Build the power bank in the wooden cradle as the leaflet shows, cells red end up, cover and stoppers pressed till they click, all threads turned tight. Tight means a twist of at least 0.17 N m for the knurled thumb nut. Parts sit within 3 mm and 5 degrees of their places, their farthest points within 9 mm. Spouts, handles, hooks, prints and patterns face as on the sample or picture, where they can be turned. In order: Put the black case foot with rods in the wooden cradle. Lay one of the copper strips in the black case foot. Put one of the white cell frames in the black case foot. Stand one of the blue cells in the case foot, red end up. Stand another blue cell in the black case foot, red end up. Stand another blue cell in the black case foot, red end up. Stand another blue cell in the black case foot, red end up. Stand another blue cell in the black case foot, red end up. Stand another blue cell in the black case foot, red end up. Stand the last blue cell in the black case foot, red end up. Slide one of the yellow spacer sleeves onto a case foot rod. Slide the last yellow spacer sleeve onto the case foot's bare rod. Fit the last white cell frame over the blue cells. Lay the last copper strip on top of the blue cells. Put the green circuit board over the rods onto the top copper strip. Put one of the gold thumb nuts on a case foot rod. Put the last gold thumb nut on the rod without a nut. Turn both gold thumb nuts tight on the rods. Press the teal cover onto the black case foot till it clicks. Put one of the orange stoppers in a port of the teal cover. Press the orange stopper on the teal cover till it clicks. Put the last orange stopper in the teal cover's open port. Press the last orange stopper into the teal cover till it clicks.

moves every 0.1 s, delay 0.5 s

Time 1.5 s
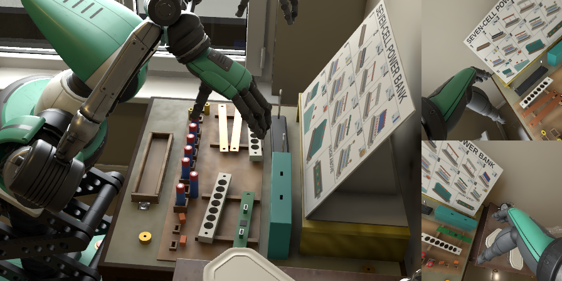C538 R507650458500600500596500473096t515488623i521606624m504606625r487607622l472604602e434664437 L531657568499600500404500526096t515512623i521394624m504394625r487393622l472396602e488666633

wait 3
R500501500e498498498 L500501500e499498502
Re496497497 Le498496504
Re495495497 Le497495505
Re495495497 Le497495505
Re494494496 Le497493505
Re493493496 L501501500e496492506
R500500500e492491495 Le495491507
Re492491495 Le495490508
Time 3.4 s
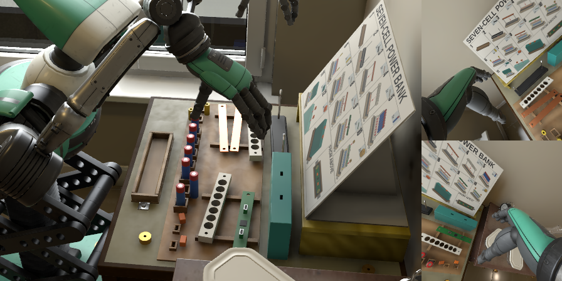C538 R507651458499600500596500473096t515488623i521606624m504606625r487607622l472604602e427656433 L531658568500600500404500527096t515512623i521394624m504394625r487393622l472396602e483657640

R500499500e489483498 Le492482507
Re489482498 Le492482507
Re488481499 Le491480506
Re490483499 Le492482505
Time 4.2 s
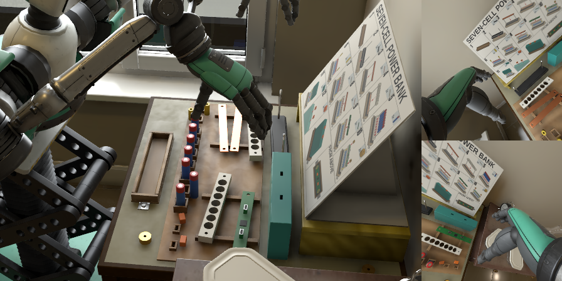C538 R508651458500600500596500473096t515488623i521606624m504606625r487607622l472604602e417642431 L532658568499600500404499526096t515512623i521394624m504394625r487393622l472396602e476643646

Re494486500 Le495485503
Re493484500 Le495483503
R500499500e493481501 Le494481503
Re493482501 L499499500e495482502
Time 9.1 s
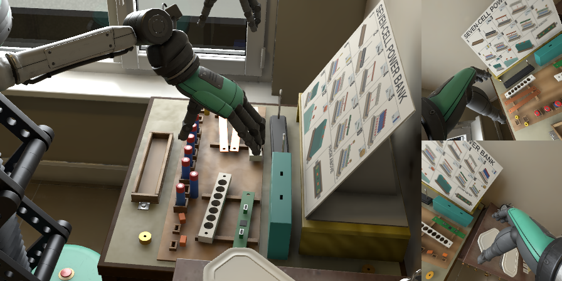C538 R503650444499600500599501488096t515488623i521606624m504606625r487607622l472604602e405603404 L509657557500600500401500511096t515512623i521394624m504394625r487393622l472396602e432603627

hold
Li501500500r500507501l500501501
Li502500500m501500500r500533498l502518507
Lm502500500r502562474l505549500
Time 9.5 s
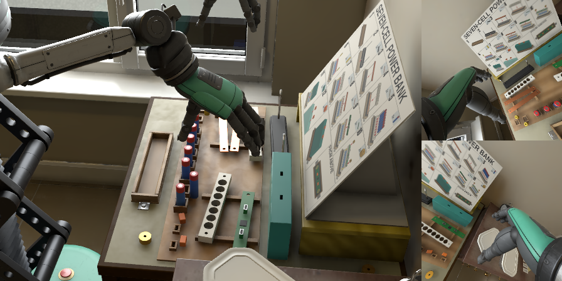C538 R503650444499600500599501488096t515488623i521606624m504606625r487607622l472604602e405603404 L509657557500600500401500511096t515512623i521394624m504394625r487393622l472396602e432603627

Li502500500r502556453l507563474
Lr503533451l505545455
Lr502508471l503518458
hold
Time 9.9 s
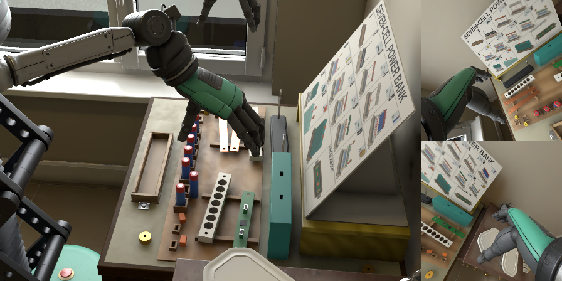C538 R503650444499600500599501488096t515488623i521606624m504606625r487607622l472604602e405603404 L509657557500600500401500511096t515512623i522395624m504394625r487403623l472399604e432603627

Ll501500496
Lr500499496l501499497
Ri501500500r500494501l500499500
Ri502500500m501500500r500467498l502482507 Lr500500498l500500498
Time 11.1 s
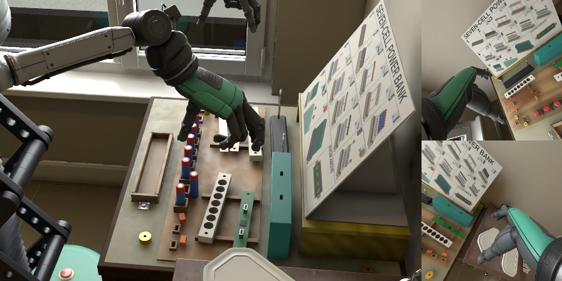C538 R503650444499600500599501488096t515488623i523605624m506606625r490542588l477545593e405603404 L509657557500600500401500511096t515512623i524395624m506394625r490460567l479461559e432603627

R499501510507502500500
R498502518512504501500
R498503525518505502500r500500499
R497501533524507503500e502502501
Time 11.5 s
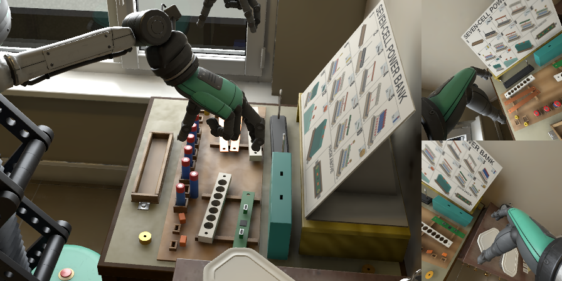C538 R503650444499600500599501488096t515488623i524605624m506606625r490539570l479538562e405603404 L509657557500600500401500511096t515512623i524395624m506394625r490460567l479461559e432603627

R496498539529510505500e502501501
R495495544534513507500e501504500
R495490548538515510500e502507500
R495485549543517514500e503508500
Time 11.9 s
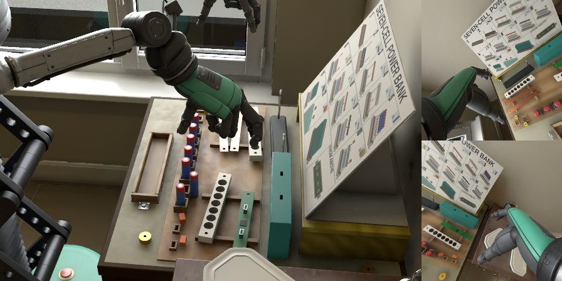C538 R502651450499599513599503484096t515488623i524605624m506606625r490540567l479539559e405603404 L509657557500600500401500511096t515512623i524395624m506394625r490460567l479461559e432603627

R497478548547520517500e502508500
R499472545550522522500e502510500
R501467539552523527500e502511500
R505464531554524532500e502512500
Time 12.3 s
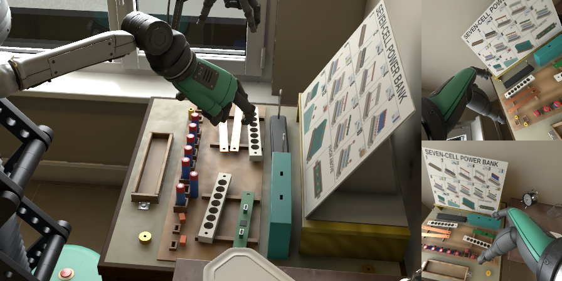C538 R500649469497584555594521474096t515488623i524605624m506606625r490540566l479539559e406605404 L509657557500600500401500511096t515512623i524395624m506394625r490460567l479461559e432603627

R509463522557525537500e503511501
R513465513558525542500
R518470503559524546500
R521478495560523548500
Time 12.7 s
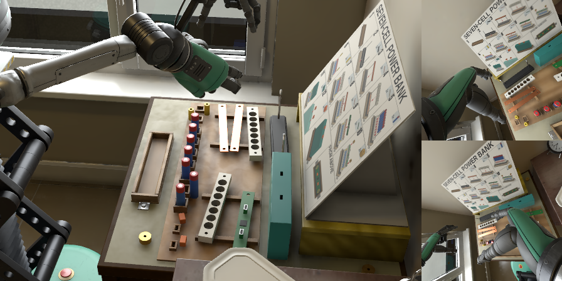C538 R500637491504530595573564477096t515488623i524605624m506606625r490540566l479539559e407608404 L509657557500600500401500511096t515512623i524395624m506394625r490460567l479461559e432603627

R523486489560522549500
R523496486560522550500
R522506484561521551500
R518515484560521550500
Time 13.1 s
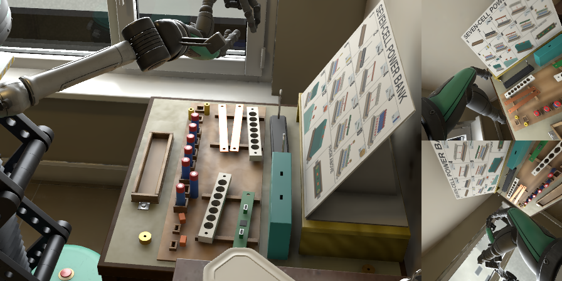C538 R506620498543464583525593527096t515488623i524605624m506606625r490540566l479539559e409612405 L509657557500600500401500511096t515512623i524395624m506394625r490460567l479461559e432604627

R513524485558522549500e505515505
R507530489555523547500e506513506
R500535494552523545500
R493538498548523544500
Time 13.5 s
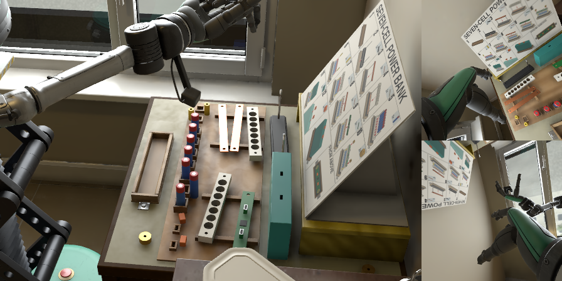C538 R519616490595475517491530595096t515488623i524605624m506606625r490540566l479539559e411619406 L509657557500600500401500511096t515512623i524395624m506394625r490460567l479461559e432603627

R486539501544523542500
R481537505539522539500
R477534507534521537500
R475529508528520534500
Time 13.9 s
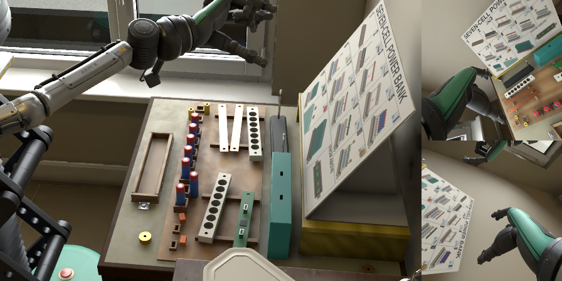C538 R523629485593535491523463590096t515488623i524605624m506606625r490540566l479539559e412623408 L509657557500600500401500511096t515512623i524395624m506394625r490460567l479461559e432603627

R474525508523518531500
R475521509519516527500
R477516508515514523500
R480513506511511519500
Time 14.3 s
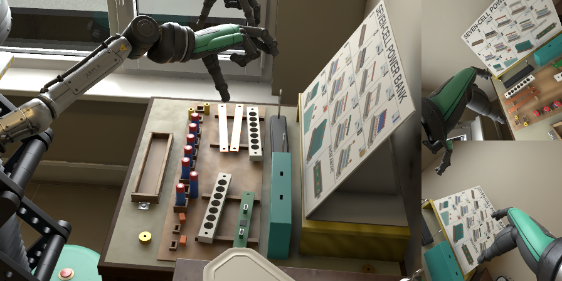C538 R513649487548587507580453538096t515488623i524605624m506606625r490540566l479539559e415631411 L509657557500600500401500511096t515512623i524395624m506394625r490460567l479461559e432603627

R485509505508508514500
R490505503505505510500
R494503502502503506500
hold
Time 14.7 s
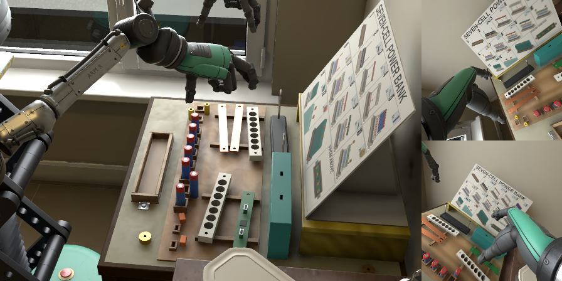C538 R502658490518595525598480508096t515488623i524605624m506606625r490540566l479539559e415634412 L509657557500600500401500511096t515512623i524395624m506394625r490460567l479461559e432603627

R500500500500500500500
hold
hold
R506504503501500500500t500504501i500493501m500496500 L505506501497500500500t500496501i500507501m500504500
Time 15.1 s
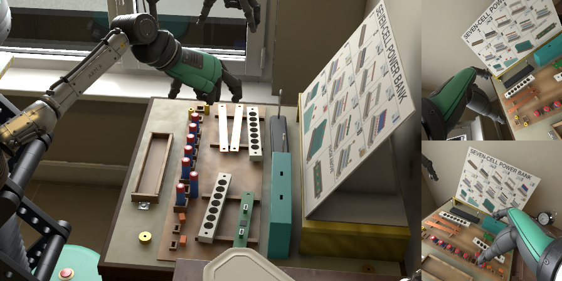C538 R496661492503594534600498496096t515488623i524605624m506606625r490540566l479539559e416635413 L509657557500600500401500511096t515512623i524395624m506394625r490460567l479461559e432603627

R512509506502500500500t500509501i500488501m500491500 L511513502493499501500t500491501i500512501m500509500
R516513508502500500500t500511501i500486501m500488500 L515517503491499501500t500489501i500514501m500512500
R517513508502500500500t500513500i500488500m500488500 L516517502491499501500t500487500i500512500m500512500
R516512507502500500500t500512500i500489500m500488500 L515516502491499500500t500488500i500511500m500512500
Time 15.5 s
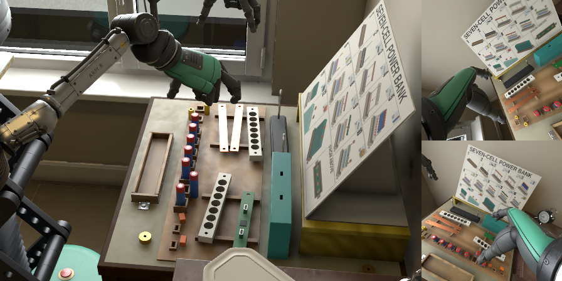C538 R496662493502594534600499496096t515488623i524605624m506606625r490540566l479539559e416636414 L509657557500600500401500511096t515512623i524395624m506394625r490460567l479461559e432603627

R516511506502500499500t500513500i500489500m500488500 L514516501491499500500t500487500i500511500m500512500
R516512507502500499500t500514500i500489500m500488500 L513516502491499501500t500486500i500511500m500512500
R516512507502500499500t500513500i500488500m500488500 L514517502491499501500t500487500i500512500m500512500
R516512507502501500500t500511500i500488500m500488500 L515517502491499500500t500489500i500512500m500512500
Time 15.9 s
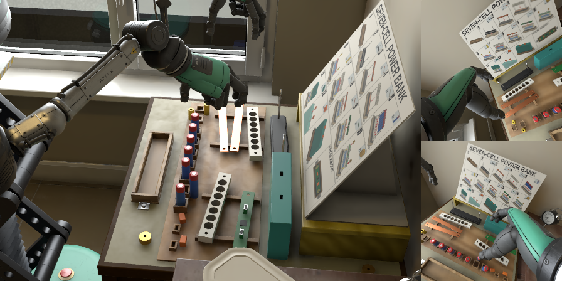C538 R501666495502593536600500496082t515498624i524592626m506596625r490540566l479539559e418637416 L514663557499600491401499510081t515503624i524408626m506404625r490460567l479461559e432606627

R516512507502501500500t500509500i500494500m500489500 L515517502491499500500t500491500i500506500m500511500
R516512507502500500500t500503500i500496500m500495500 L514516502491499500500t500497500i500504500m500505500
R515512507502500499500t500502500m500496500 L514517502491499501500t500498500m501504500e504507495
R515512508503500499500t500499500m500499500 L514517502491499501500t500501500m500501500
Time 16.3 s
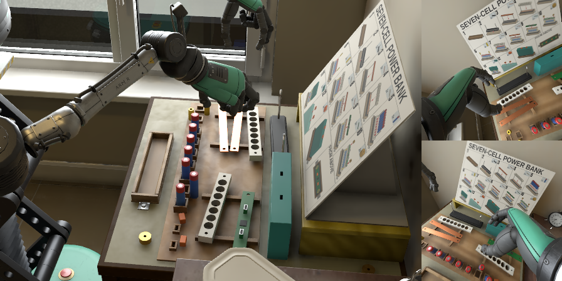C538 R508671498502592539600499496052t515513624i524578626m506582625r490540566l479539559e421640421 L520670558498597478400500509051t515487624i524422626m506418625r490460567l479461559e433610627

R516512507t500509498i499494498m500495498r500500499l500500499 L515517502491499500500t500491498i499506498m500505498r500500498l500500499
R516513507502501500500t500502500i500499500m500499500r499500500l500499500 L514518502491499500500t500498500i500501500m500501500r500500499l500501500
R516512507502501500500t500507499i500497499m500497499r500500499 L515517503491499501500t500493499i500503499m500503499l500501500
R516512508502500500500t501513497i499494499m500493498r500500497l500500498 L515516502491499501500t501487497i499506499m500507498r500500498l500500498
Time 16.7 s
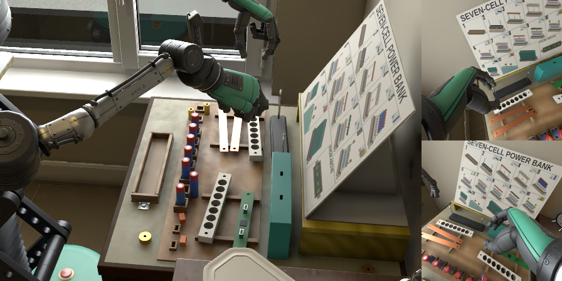C538 R516677502502591542600500496032t515522624i524569626m506570625r490540566l479539559e425643428 L527678558497593464400500507032t515478624i524431626m506430625r490460567l479461559e435616625

R516512507502500500500t500499500i500502500m500501500r500500501l500500501 L514517501492499500500t500501500i500498500m500499500r500500501l500499500
R516512507502501499500t500495501r500500501l500500501 L514517501492499500500t500505501m500497501
R516512507502501499500t499491502 L514517502491499501500t499509502l500500502
R516512507502500500500 L514516502491499501500
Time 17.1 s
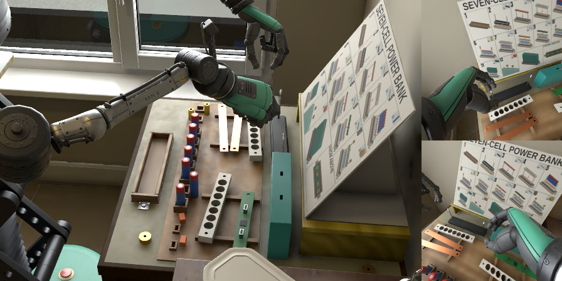C538 R522681505502590544600500495025t515527624i523566625m506567625r490540566l479539559e427644433 L532684559497588453400500506025t515473624i523434625m506433625r490460565l479461559e437620623

R516512507502500500500 L512514502493499500500
R516512507502500499500 L506508501
R516512507502500499500 L502502500499500500500
R514511507502501500500
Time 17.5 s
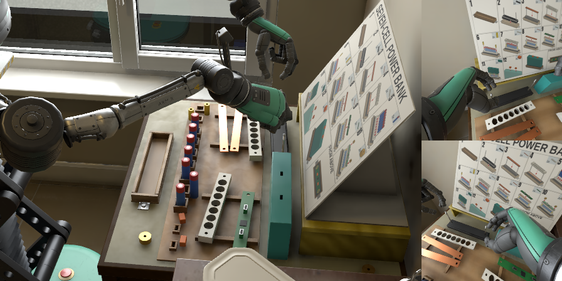C538 R529686508503588547600500495025t515528624i523567625m506567625r490540566l479539560e430645440 L539691559496582443400499505024t515472624i523433625m506433625r490460566l479461559e440629618

R512509506502501500500
R508505503
R503502501
hold
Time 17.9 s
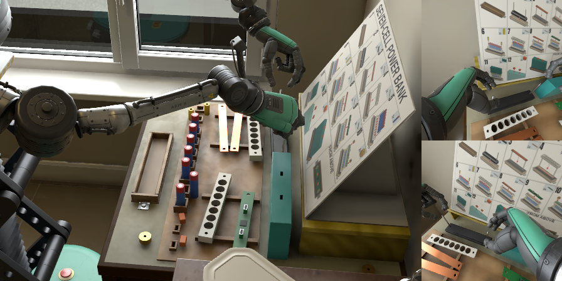C538 R536692511502587550600500496028t515525624i524568625m506568625r490540566l479539560e433645449 L543696559496577436400499505027t515475624i524432625m506432625r490460566l479461560e441637612

hold
hold
R501504499t500503500i500498500m500498500 L499504501t500497500i500501500m500502500
R501508498t500505500i500496500m500496500 L499509501t500495500i500504500m500504500
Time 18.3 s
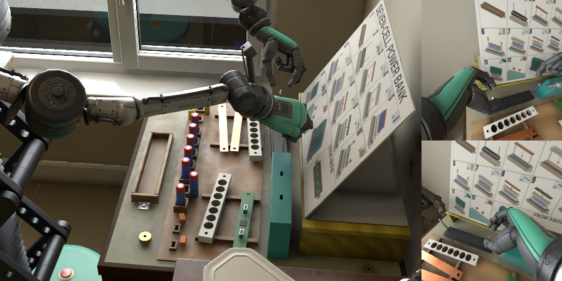C538 R540695513502586552600500495028t515525624i524568625m506568625r490540566l479539560e436644459 L543696559496577436400499505027t515475624i524432625m506432625r490460566l479461560e442637611

R501512498 L499513501m500504500
R500514500t500504500i500496500m500496500 L500514500t500496500i500504500m500504500
R500513500499500500500t500504500i500496500m500496500 L499513500t500496500i500504500m500504500
R500509500i500496500 L500510500i500504500m500504500
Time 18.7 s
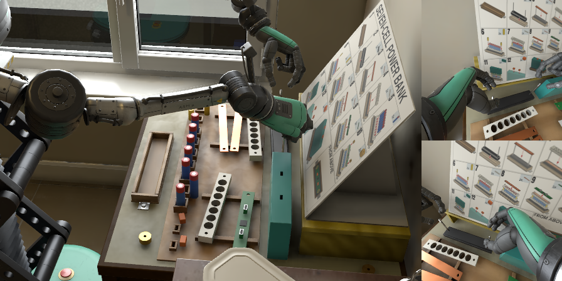C538 R540695513503586552600500495028t515525624i524568625m506568625r490540566l479539560e436644459 L542696559496577436400499505027t515475624i524432625m506432625r490460566l479461560e442637611

R500505500t500504500i500496500m500496500 L500506500t500496500i500504500m500505500
Rt500504500i500496500m500496500 L500503500t500496500i500504500m500505500
R500501500t500504500i500496500m500496500 Lt500496500i500504500m500505500
Rt500504500i500496500m500496500 Lt500496500i500504500m500505500
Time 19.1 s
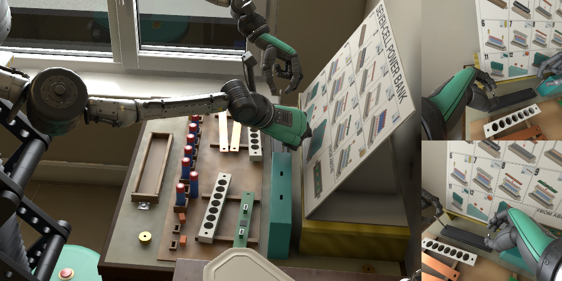C538 R540701513502586552600500495018t515531624i524564625m506564625r490540566l479539560e435644462 L542701560496577436400499505018t515469624i524436625m506437625r490460566l479461560e441640610

R500496500t500504500i500496500m500496500 L499496499t500496500i500504500m500505500
R500492500t500504500i500496500m500496500 L499492500t500496500i500504500m500505500
R499487500t500504500i500495500m500496500 L500487500t500496500i500505500
R499482499t500504500m500496500 L500482500t499500500i500505500m500501500
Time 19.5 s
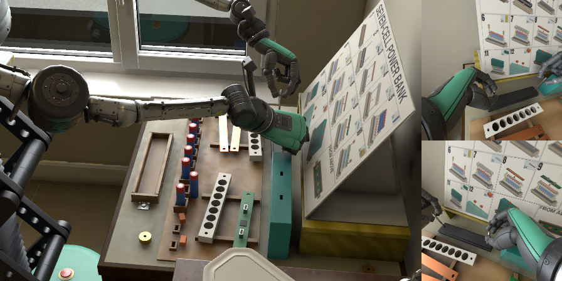C538 R540703512503586551600500495009t515535624i524559625m506559625r490540566l479539560e435645464 L542704560496577436400499505008t515465624i524441625m506442625r490460566l479461560e442641608

R499476499t500503498i500499499m500499499 L499477499t501495498i499501499m500502498r500500499l500500499e499484512
R497472499t500506498i499500499m500499499r500500497l501501498e501493481 L497472499t502489496i499503498m500504497r500500497l501500497e499482514
R493472499t500506497i499500499m500498498e499493477 L493471499t503484494i498504497m500506497e496482517
R489471498t500506498i499498499m500497498r500500497l501500497 L489471498t502486495r500500497e493482518
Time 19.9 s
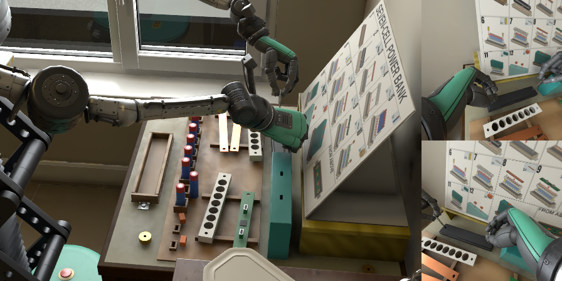C538 R540701513503586551600500495000t515539624i524554625m506555625r490540566l479539560e435645463 L542702560496577436400499505000t515461625i524445625m506447626r490460566l479461560e441641609

R481477496t500506498i499496499m500496498r500500497l500500497 L482477496i498507498m499507497r500500497l501500497e489482521
R474480493501500500500t500507497r500500497 L475481494i499507497
R466488491t501509496i499496498m500495497r500500497l500500498 L467487492500501500500r500500497
R461492490500501500500t501510496m499494497r500500497l501501498 L462491491r500500497l500500498
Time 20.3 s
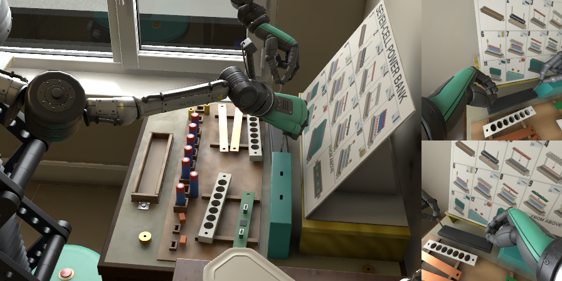C538 R540691512503586551600500495000t515541624i523552625m506554625r490540565l479539559e436643457 L542692559496577436400499505000t515460624i524446625m506448625r490460565l479461558e441635613

R457496489l501501498 L458496490499502500500
R455498489t500509497r500501497l500501498 L457499490r500500497l500500498
R454500489501501501500m500493497l500500498 L456500490
R454501488l500501498e472502468 L456500490e481490516
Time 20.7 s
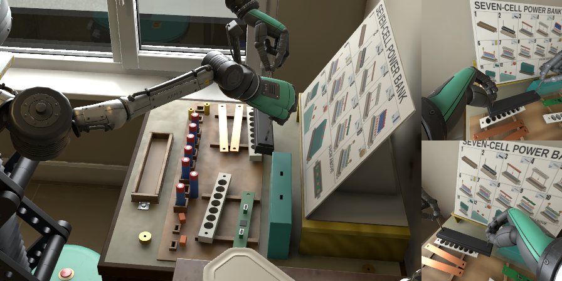C538 R531682510503586551600500494000t516542623i523551625m506554625r490540561l479539555e433643444 L533683557496577436400499505000t515459624i523446625m506448625r491460561l480461555e437627622

R455502488 L456500489500501500500r499499499l500499499
R455501488500500500500i500498500m500493496r499501499l500501499 L456500489500502500500
R454501489 L456502489
R455501489500501501500 L456501489t503488496r500498499l500499499
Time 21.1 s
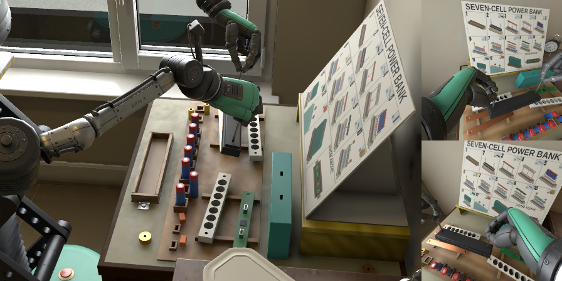C538 R513681506504586551600499493000t515543623i523550623m505554625r490540558l479541553e423647429 L516682552496576436400500506000t515459624i524446625m506448625r491460558l479461553e428623631

R456503489m499492496r500502499 L458502490500501501500
R458506490e471492479 L460505490
R463510491500500500500 L465510491500501500500
R469514492 L470514492500501500500
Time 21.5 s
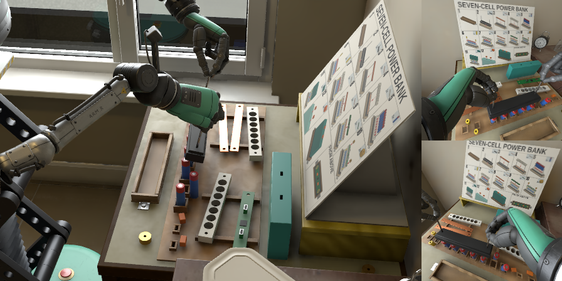C538 R493681501505586551600499492000t516543623i523550624m506554625r490541557l479541551e411648416 L497682548495576436400500508000t515459624i524446625m506448625r490460557l479460552e420620638

R477518494 L478518495
R485521496500500501500 L484521497
R492520497t500509497i499497499 L491520498
R496517498 L496517499
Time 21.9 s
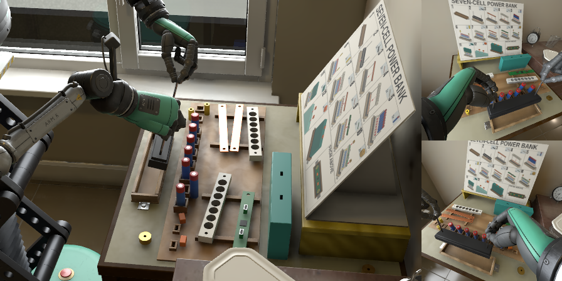C538 R475683497506586551600499490000t515543623i523550624m506554625r490543556l478542551e399646406 L480683543494576436400499508000t515459624i524446625m506448625r490458556l478459551e412622642

R499513499 L499512500
R500508500 L500507501
R500503500 L500503501
Rm500491495
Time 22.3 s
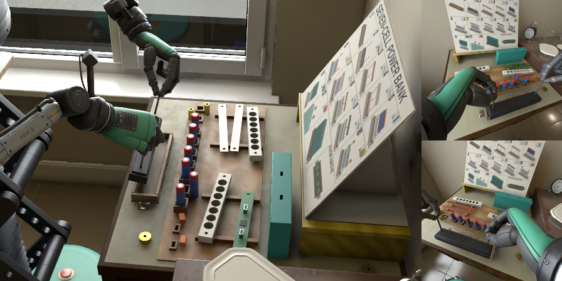C538 R466690495506586551600500490000t515543623i523550624m506554625r490543556l478542551e390645403 L471691541494577436400499509000t516459624i524446625m506448625r490458556l478459551e410625643

R500500499
hold
R499499499500500499500 L500499500500500499500
R498498500499501496500 L499499501499501496500
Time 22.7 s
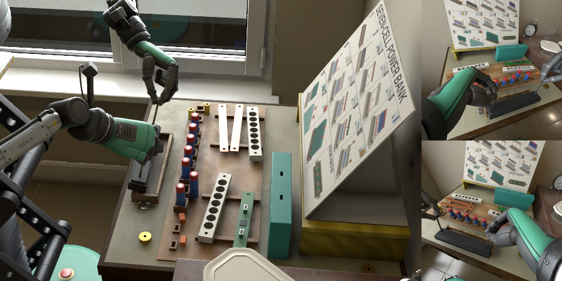C538 R466695495505586551600500490000t515543623i523549624m506554625r490543556l478542551e389647403 L470696540493577436400499509000t516459624i524446625m506448625r490458556l478459551e411627642

R497497501498501492500 L498498501498501492500
R496498502498501489500 L498499502498500489500
R495498502498501488500 L497499502498500488500
R495499502498501489500 L497500502498501489500
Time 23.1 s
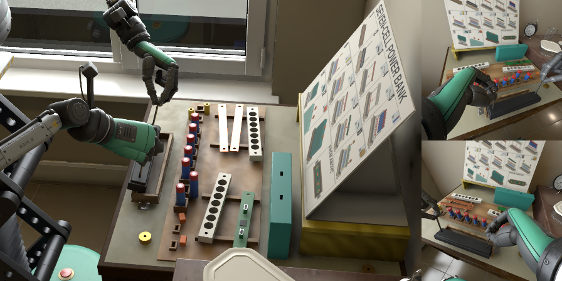C538 R466695494505586551600500490000t515543623i523549624m507554625r490543556l478542551e389647403 L470696540494577436400499509000t516459624i524446625m506448625r490458556l478459551e411627642

R496500501499501490500 L498501502498501490500
R497502501499500494500 L500502501498500493500
R499504500 L500503500499500497500
R500506499e501500500 L500505500
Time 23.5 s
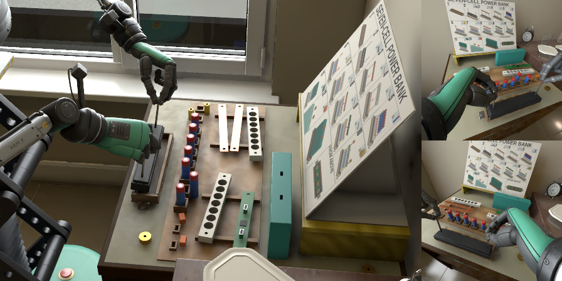C538 R465695495517585549599487489000t515543623i523549624m507554625r490543556l478542551e386649403 L470696541502576435401512510000t516459624i524446625m506448625r490458556l478459551e408629643

R500508499e501500500 L500507500e504501498
R500509500 L500509500
R499511500 L500510500t500491496i497510496m499508495r499499499l500499500
R499512500t500507498i499495498 L499510500
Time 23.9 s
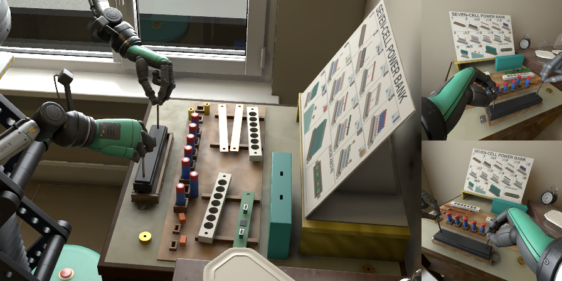C538 R464695495527584547596476489000t515543623i523549624m507554625r490543556l478542551e382651403 L470696541511573433403524510000t516459624i524445625m506449625r490458556l478459551e405631643

R498511500t501510496i499495498m499492497 L499509501t498493497i497512496
R498510500 Lt497494498
hold
Lt495495498
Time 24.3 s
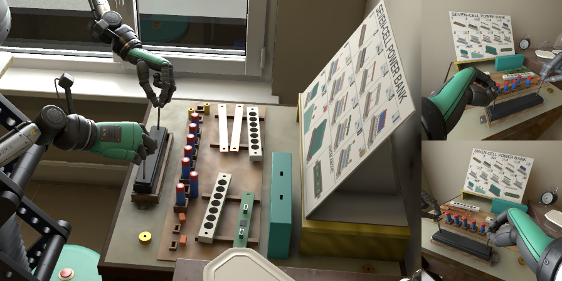C538 R464697495528584548596475489000t515545623i523551625m507555625r490543556l478542551e382651403 L470698541511573433404524511000t518456623i525443626m506448626r490458556l478459551e406632643

L498505501
Rt501507497 L498504501
R499504500 L498500501
R499500500 L498497501t494494498
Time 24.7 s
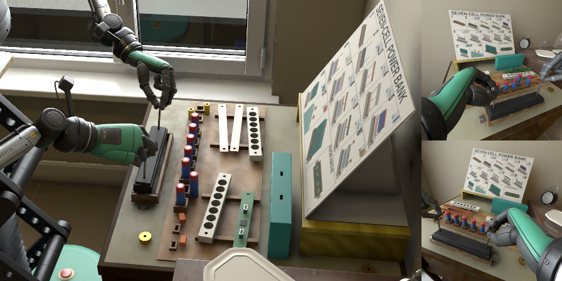C538 R464698495528583548596474489000t515547622i524552625m506556625r490543556l478542551e382652404 L470700541511573433404524511000t519456623i525443626m506448625r489457556l478458551e406633642

R499496500 L499493501
R500493500 L499490502
R500491500 L500489502t496490496i498508497m500506497
R500491499 L500491501
L500494501
